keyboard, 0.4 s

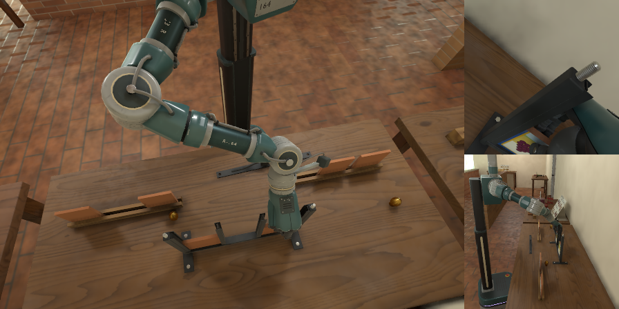R 117 649 153, -5 100 -2, 17 -1 -99, 4, tips 16 37 125, 24 56 126, 7 56 125, -10 43 56, -22 42 51. Base. Camera 775, -3 87 50, 100 3 0

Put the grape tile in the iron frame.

> r30 s1 z7 thumb -2 -12 3 index 1 7 2 middle 1 8 3
